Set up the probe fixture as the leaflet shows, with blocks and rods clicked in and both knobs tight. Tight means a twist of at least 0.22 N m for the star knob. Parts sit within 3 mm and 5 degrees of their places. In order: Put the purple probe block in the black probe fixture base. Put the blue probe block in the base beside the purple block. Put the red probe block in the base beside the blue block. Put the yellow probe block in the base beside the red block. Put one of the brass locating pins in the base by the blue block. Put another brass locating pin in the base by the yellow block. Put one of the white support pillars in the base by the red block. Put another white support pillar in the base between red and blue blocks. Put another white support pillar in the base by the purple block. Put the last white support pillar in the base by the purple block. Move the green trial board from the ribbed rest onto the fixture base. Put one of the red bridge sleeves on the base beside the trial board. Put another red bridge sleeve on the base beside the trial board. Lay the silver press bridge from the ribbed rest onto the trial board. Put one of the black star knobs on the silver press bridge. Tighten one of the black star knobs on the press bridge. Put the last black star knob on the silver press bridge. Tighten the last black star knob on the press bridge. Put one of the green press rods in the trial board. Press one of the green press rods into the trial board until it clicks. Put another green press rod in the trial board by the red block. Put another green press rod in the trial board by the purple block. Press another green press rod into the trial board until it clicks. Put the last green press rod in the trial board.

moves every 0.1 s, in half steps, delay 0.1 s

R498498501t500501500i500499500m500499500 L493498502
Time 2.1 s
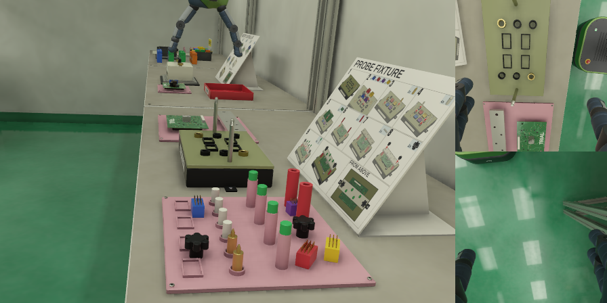C517 R409559340500600500600500510126t500425646i512574647m488574647e366494403 L487518513499600500400499491126t500575645i512426647m488426647e426426524

R501498502496502499500t500509500i500491500m500491500 L488506507504496501500
R508498500492504498500t500512500i500488500m500488500 L477518517514492503500
R518500500485510494500t500511499i500489499m500489499 L463536532525484506500
R529502501479514493500t500510499i500490499m500490499 L449554551539476509500
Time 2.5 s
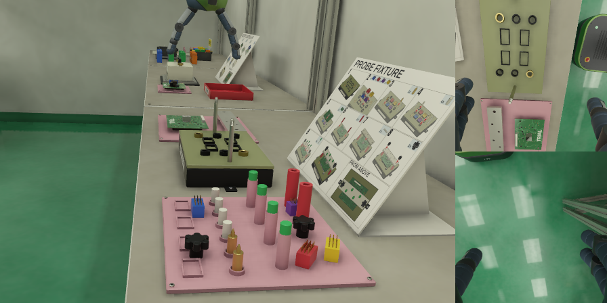C517 R412559339501600494600499506105t500438646i512560647m488560647e366494403 L484522516497600509401498484126t500575645i512426647m488426647e425428523

R539502501471518491500t500511500i500489500m500489500 L436568571551468510500
R549500503464524487500t500512500i500488500m500488500 L425576589562464509500
R554498505459528484500t500512500i500488500m500488500 L420578604567466506500
R555496509457530481500t500512500i500488500m500488500 L417572614571468503500
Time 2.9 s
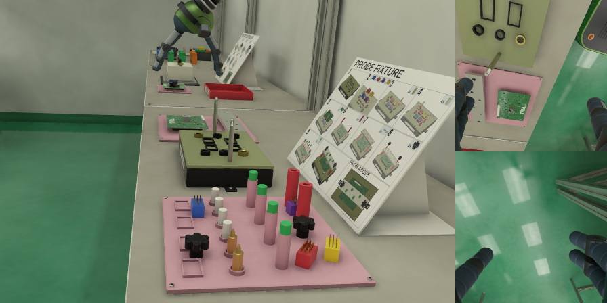C517 R419560339506597476600493495081t500450645i512548647m488548647e367495406 L474533529488592537406501467126t500575645i512426647m488426647e422439524

R555492511458530478500t500512500i500488500m500488500 L416566620572474499500
R553490513459532476500t500512500i500488500m500488500 L417558624571478496500
R544488513464528477500t500511500i500489500m500489500 L426546612563484495500e446602520
R534488514474524481500t500508499i500494499m500494499 L439532590550490496500e429614520
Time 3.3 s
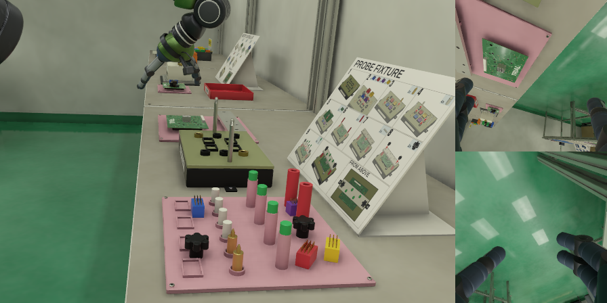C517 R428558340511587452595478481052t500465646i512534647m488534647e367496410 L461544550480570569411517457126t500575645i512426647m488426647e416452526

R524490512479518483500t500503500i500497500m500497500 L448522572540494495500e439594516
R520490511483516486500t500507498i500494499m500494499 L454516563534496496500
R520490511483516486500t500517496i500487498m500487498 L454516565536498496500
R529486517478522480500t500505500i500497500m500497500 L439522584547500495500e465540516
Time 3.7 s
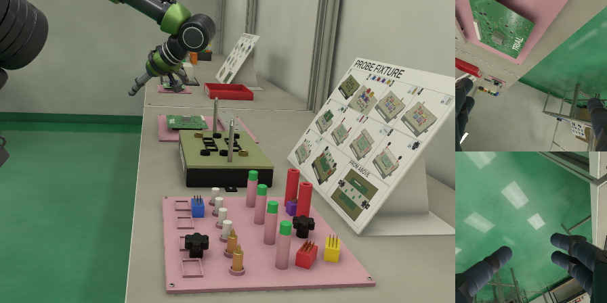C517 R433556342513579440590465473029t500478643i512524645m488524645e367496412 L452547564479551584413530460126t500575645i512426647m488426647e408464529

R533482524472528473500t500494502i500503501m500503501 L420526604557504495500e447560522
R536478531469532468500 L402528616565510495500e422580525
R535474535470534464500t500494501 L390524617569516496500e416580525
R534472537472536462500 L375522608572524501500e394586522
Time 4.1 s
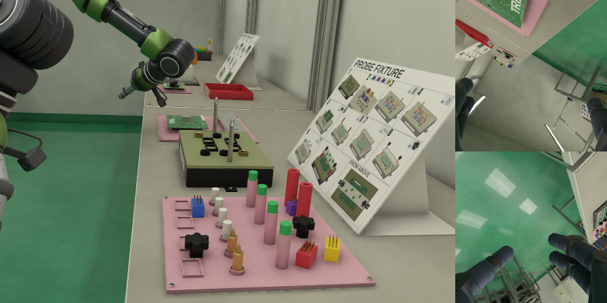C517 R439553346513566426578447466042t500470645i512529646m488529646e366496415 L439551581484521596413543476126t500575645i512426647m488426647e396476533

R536470539474536461500 L367518592571532505500e384584520
R535468543477536459500i500501500m500501500 L361516565568540510500e372580512
R534468545479538458500 L360516543562546515500e365570507
R532468549482538457500 L354518516558552522500
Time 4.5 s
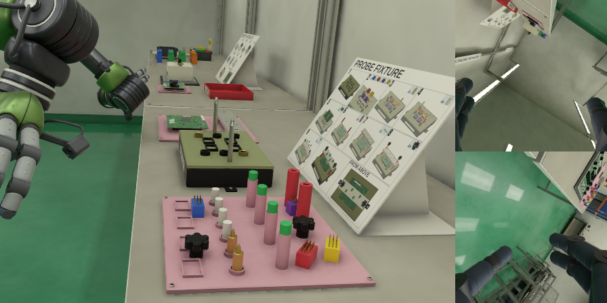C517 R445548353510552415554426461043t500469645i512530646m488529646e367496418 L417554594504481598410541512126t500575645i512426647m488426647e375490536

R533466551482538455500 L349520495553556527500
R534466557485538453500 L344524471546562530500
R535464560489538452500 L344526454540564532500
R536464564491538451500 L345526442531562532500
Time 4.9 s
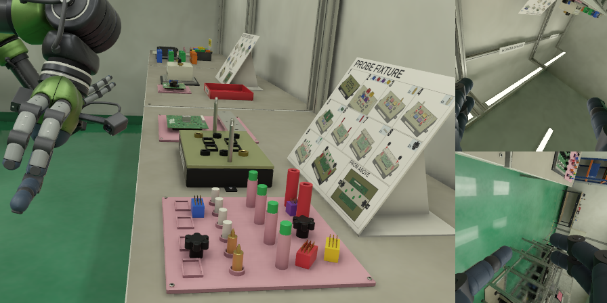C517 R451542362502542409523411460043t500469645i512530646m488530646e369496420 L392557591541459581416518551126t500575645i512426647m488426647e348498535

R538464567494538449500 L346524438525560533500
R540464571498538450500 L349522437520558529500
R540464571501536451500 L352520440516556528500
R538468565502530457500 L363514447510550525500
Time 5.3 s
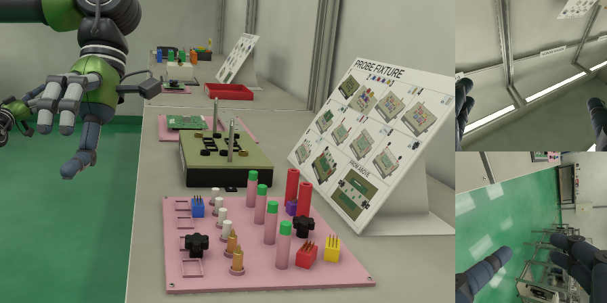C517 R458536374494541409487409461043t500469645i512530646m488530646e373495423 L367561579573460556438496578126t500575645i512426647m488426647e326499535

R532472555503526464500 L379510457507544522500
R525478543502518474500 L405504467504532517500
R515486530502512482500 L433502478501524513500
R508492516502506490500 L462500489501512506500
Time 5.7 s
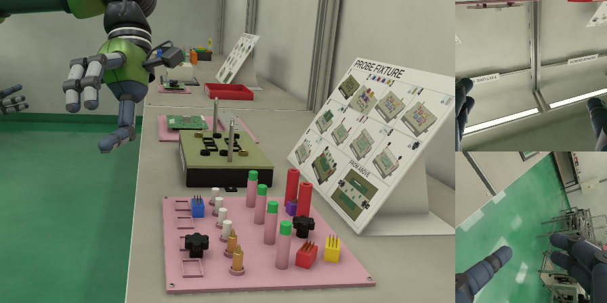C517 R463532382490543411465414462043t500469645i512530646m488530646e376494425 L349563572588469537458487590126t500575645i512426647m488426647e313497535

R502496507501504494500
hold
hold
hold
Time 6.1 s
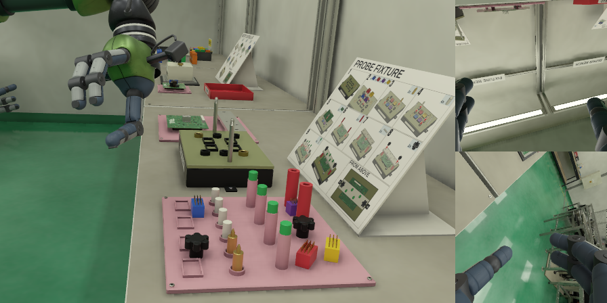C517 R463532383489544411463415462043t500469645i512530646m488530646e377494425 L348563572588469536459486590126t500575645i512426647m488426647e312497536

hold
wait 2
R496496499 L496500499
hold
R496498499
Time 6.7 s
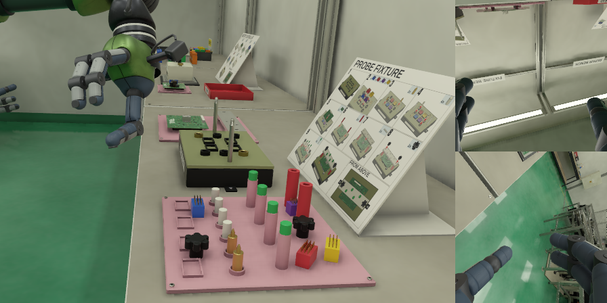C517 R463531383489544411463415462043t500469645i512530646m488530646e376494425 L348563572588469536459486590126t500575645i512426647m488426647e313497536

R496498499
hold
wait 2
B503499501
B512498502
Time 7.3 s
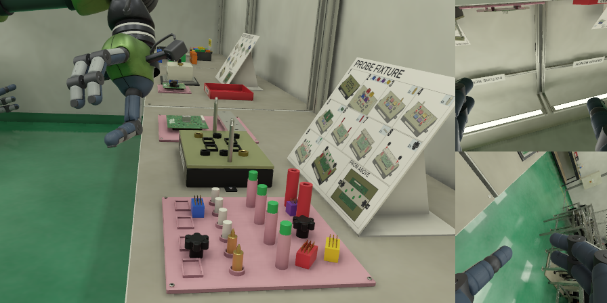C517 R463531383489544411463415462043t500469645i512530646m488530646e377494425 L348563572588469536459486590126t500575645i512426647m488426647e313497535

B524497504
B535495506
L510500500 B543493507
B550492508
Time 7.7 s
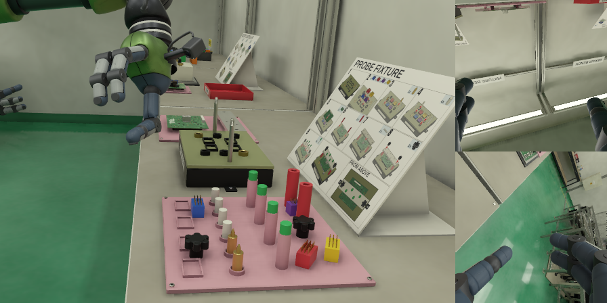C517 R475531384491544411464415462043t500469645i512530646m488530646e392494425 L357563572588469537457487590126t500575645i512426647m488426647e326497535

B553492509
B554492510
B552493509
B547493508
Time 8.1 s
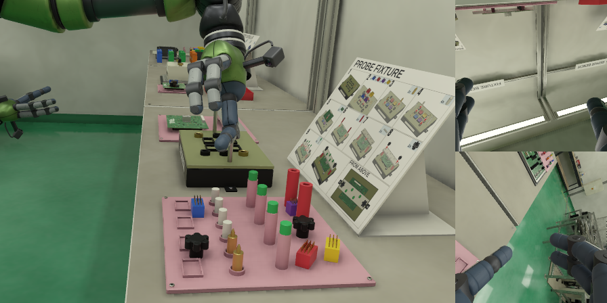C517 R506532388493544410465415461043t500469645i512530646m488530646e417494426 L382563571587469540455486588126t500575645i512426647m488426647e348497534

B540494507
B531495506
B521497503
hold
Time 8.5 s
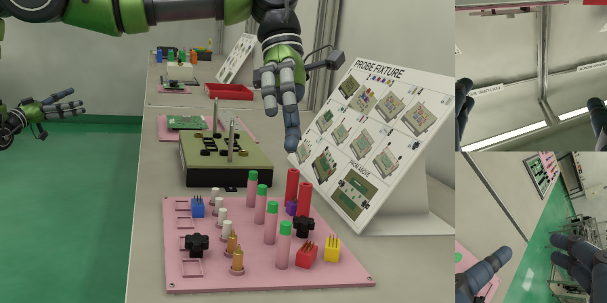C517 R521532390495544410466415460043t500469645i512530646m488530646e432494427 L395563572586470541453486587126t500575645i512426647m488426647e361497533

hold
hold
hold
hold
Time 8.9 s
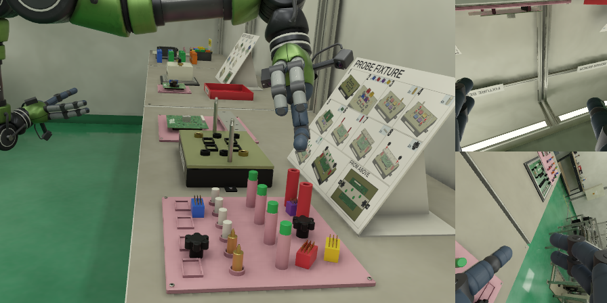C517 R520531390495544410465415460043t500469645i512530646m488530646e432494427 L394563572586469541453487587126t500575645i512426647m488426647e361497533

hold
hold
hold
hold
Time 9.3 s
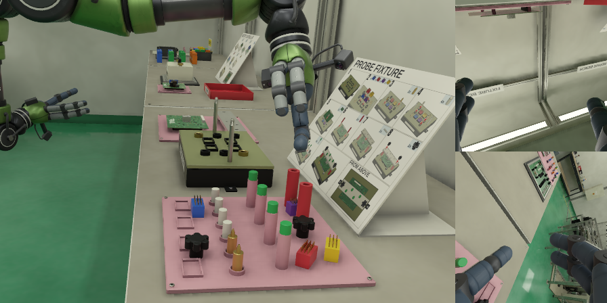C517 R522531390495544410466415460043t500469645i512530646m488530646e432494427 L395563572586470541453486587126t500575645i512426647m488426647e362497533

hold
R500502508506506493500
R508510518514512485500 L500500500
R516520535526520475500
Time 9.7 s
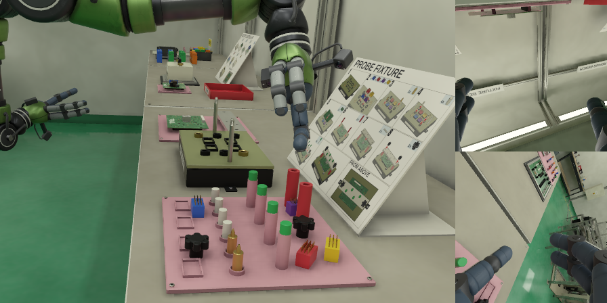C517 R521532391494546411463416459043t500469645i512530646m488530646e433494427 L395563572586469541453486587126t500575645i512426647m488426647e362497533

R517532551538528468500
R518540572552538463500
R515546590561544461500
R515546602567548462500
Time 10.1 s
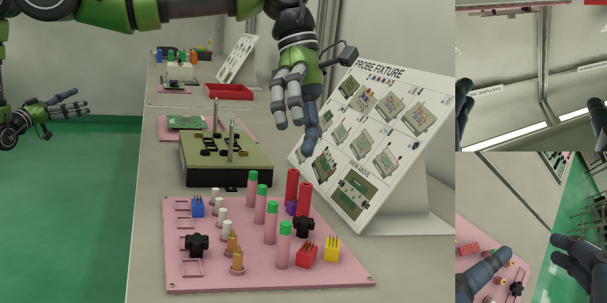C517 R525538401490566426441436451043t500469645i512530646m488530646e434493427 L395563572586469541453486587126t500575645i512426647m488426647e362497533

R517546611568550465500
R520540616570550467500
R524534615571548470500
R528522605566544473500
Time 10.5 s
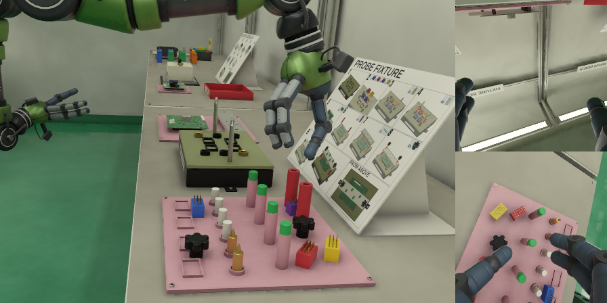C517 R529547423490593466415474454043t500469645i512530646m488530646e433494427 L395563572586469541453486587126t500575645i512426647m488426647e362497533

R530512589559540475500
R527502566546530480500
R520498546532522485500
R510498525519512490500
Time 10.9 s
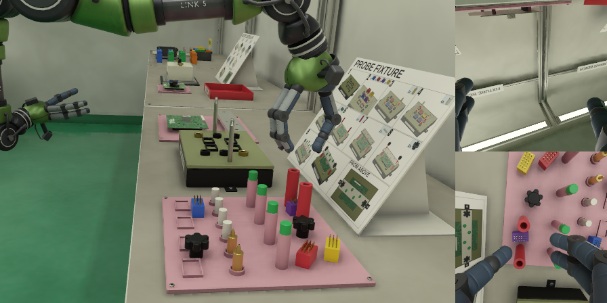C517 R533549436497600494406495467043t500469645i512530646m488530646e432494427 L395563572586469541453486587126t500575645i512426647m488426647e362497533

hold
hold
hold
R498498500
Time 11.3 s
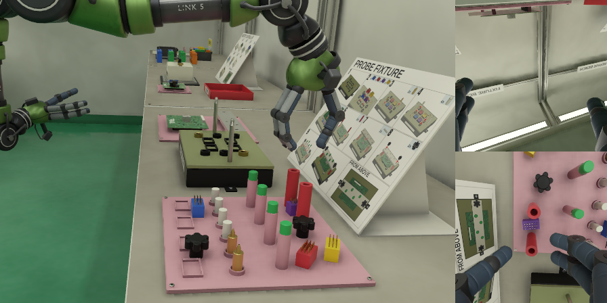C517 R534548438500600500405500470043t500469645i512530646m488530646e432494427 L395563572586469541453486587126t500575645i512426647m488426647e362497533

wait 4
R500498500
hold
hold
hold
R498514500
R496530499
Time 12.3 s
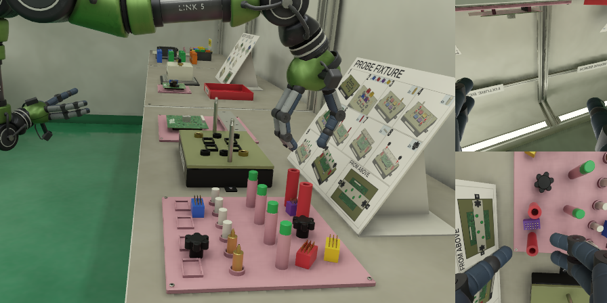C517 R535548438500600500405500470043t500469645i512530646m488530646e432494427 L395563572586469541453486587126t500575645i512426647m488426647e362497533

R496554499
R496570499502502500500
R496586501
R496590501
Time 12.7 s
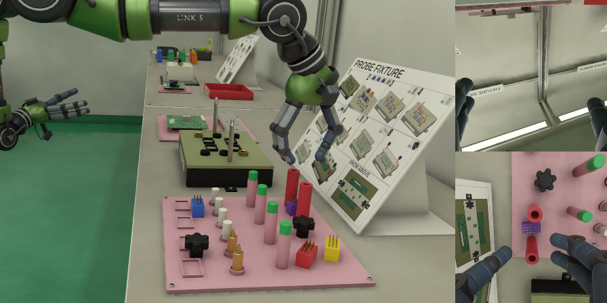C517 R535560438499600500404500471043t500469645i512530646m488530646e433494427 L395563572586469541453486587126t500575645i512426647m488426647e362497533

R496584501
R496572499
R496556499
R498540500
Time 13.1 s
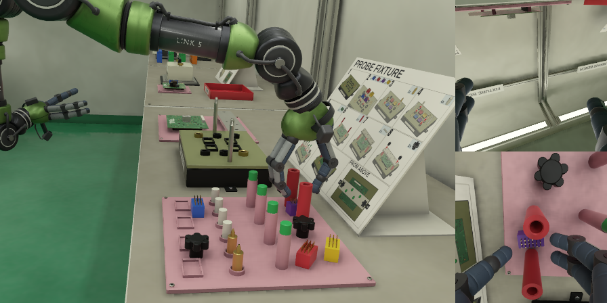C517 R534573439499600500404499471043t500469645i512530646m488530646e435493427 L395563572586469541453486587126t500575645i512426647m488426647e362497533

hold
R498508500
hold
hold
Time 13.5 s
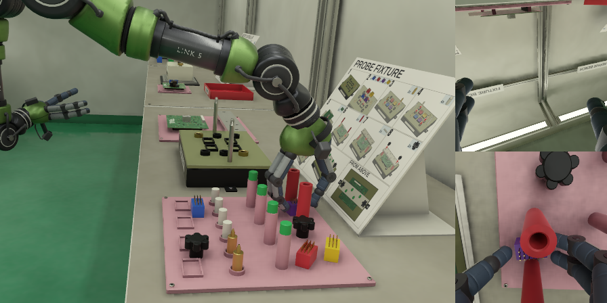C517 R534576439500600500404500471043t500469645i512530646m488530646e436493427 L395563572586469541453486587126t500575645i512426647m488426647e362497533

Rt500504500i500496500m500496500
Rt500512500i500488500m500488500
Rt500503500i500498500m500498500
Rt500502500i500498500m500498500
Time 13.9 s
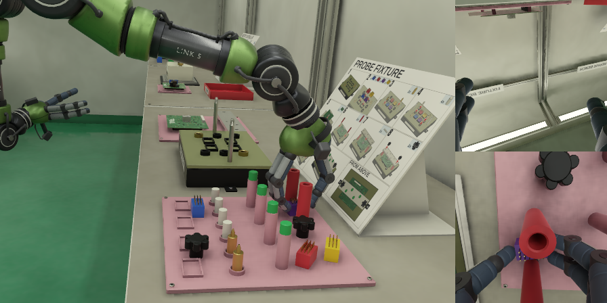C517 R534576439500600500404500471034t500474646i512525647m488525647e436493427 L395563572586469541453486587126t500575645i512426647m488426647e362497533

Rt500503499i500498499m500498499
Rt500507498i500495499m500495499
R498496500
R498478501i500495499
R497456503
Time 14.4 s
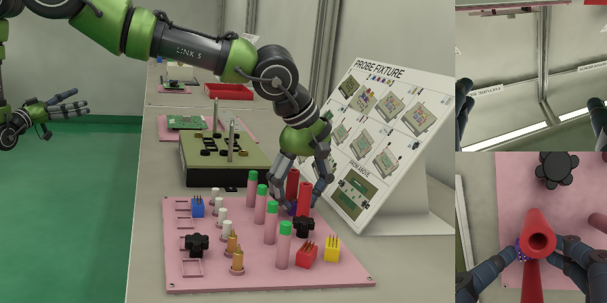C517 R534575439500600500404500471032t500476645i512525647m488525647e436493427 L395563572586469541453486587126t500575645i512426647m488426647e362497533

R492426508500498500500t500505499m500495499
R488402514500494500500
R480400524500490500500
R474410533500484500500
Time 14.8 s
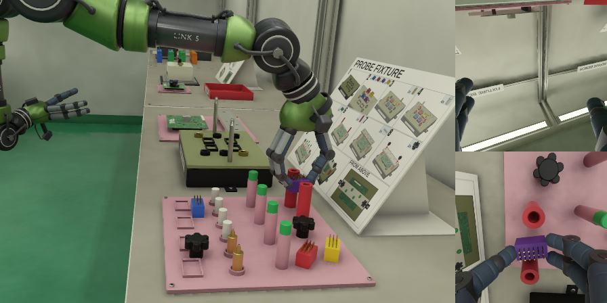C517 R533561441500600500405500468032t500475645i512525647m488524647e431494427 L395563572586469541453486587126t500575645i512426647m488426647e362497533

R466430547500476500500
R459444558500466500500
R454456565500460500500
R453462567500454502500
